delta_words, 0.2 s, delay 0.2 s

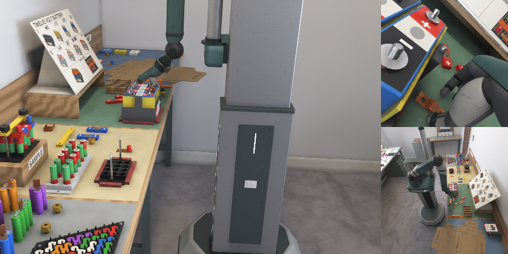R -166 582 1772, 0 100 0, -98 0 18, 20, tips 15 23 124, 15 71 125, 6 44 74. Base. Camera 1431, 1 37 93, 100 -4 0

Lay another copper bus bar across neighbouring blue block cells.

R down 15 close 1t500500500i500500500m500500499 B500500500
